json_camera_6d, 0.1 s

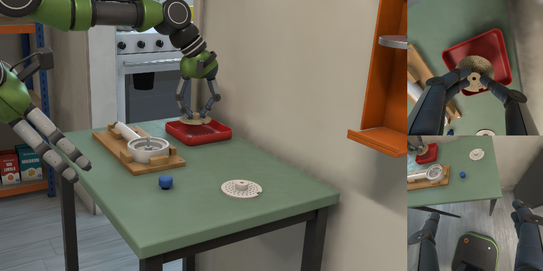R -211 13 708, 46 60 66, 52 42 -74, 126, tips 0 -75 146, 12 74 147, -12 74 147. L -18 -58 1185, -6 94 32, 100 3 9, 15, tips 0 17 145, 12 -15 147, -12 -16 146. Base. Camera 1256, 3 -94 -33
{"right": {"position": [-0.211, 0.013, 0.708], "rotation": [0.718, -0.686, 0.121, 0.523, 0.416, -0.744], "gripper": 0.126, "thumb": [0.000, -0.075, 0.146], "index": [0.012, 0.074, 0.147], "middle": [-0.012, 0.074, 0.147]}, "left": {"position": [-0.018, -0.058, 1.185], "rotation": [-0.073, -0.329, 0.942, 0.995, 0.034, 0.089], "gripper": 0.015, "thumb": [0.000, 0.017, 0.145], "index": [0.012, -0.015, 0.147], "middle": [-0.012, -0.016, 0.146]}, "base": [0.000, 0.000, 0.000]}

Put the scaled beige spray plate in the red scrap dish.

{"right": {"position": [-0.212, 0.022, 0.712], "rotation": [0.717, -0.687, 0.121, 0.523, 0.415, -0.744], "gripper": 0.126, "thumb": [0.000, -0.075, 0.146], "index": [0.012, 0.074, 0.147], "middle": [-0.012, 0.074, 0.147]}, "left": {"position": [-0.018, -0.049, 1.189], "rotation": [-0.073, -0.328, 0.942, 0.995, 0.035, 0.089], "gripper": 0.000, "thumb": [0.000, 0.010, 0.143], "index": [0.012, -0.009, 0.145], "middle": [-0.012, -0.010, 0.145]}, "base": [0.000, 0.000, 0.000]}
